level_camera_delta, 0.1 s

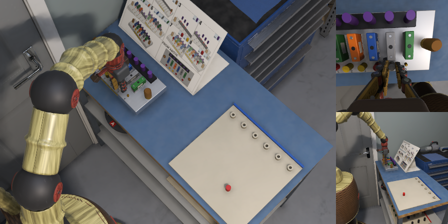R -214 1596 795, 0 100 0, 68 0 -73, 16. Camera 1658, -3 92 40, 100 3 0

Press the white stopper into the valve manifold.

R500498501500500501510
